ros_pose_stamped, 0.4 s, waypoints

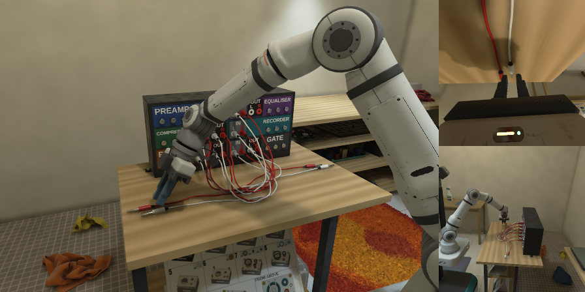R 492 456 44, -10 52 -85, -98 -19 -1, 18. Base. Camera -156 487 422, 90 -27 -35, -29 -96 -1
pose: {position: {x: 0.4920, y: 0.4555, z: 0.0438}, orientation: {x: -0.742, y: 0.610, z: 0.212, w: 0.179}}
gripper: {position: 0.0182}
base: {forward: 0.0000, left: 0.0000, turn_left: 0.000}

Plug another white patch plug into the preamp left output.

pose: {position: {x: 0.4919, y: 0.4542, z: 0.0165}, orientation: {x: -0.746, y: 0.607, z: 0.209, w: 0.176}}
gripper: {position: 0.0222}
base: {forward: 0.0001, left: 0.0000, turn_left: 0.000}
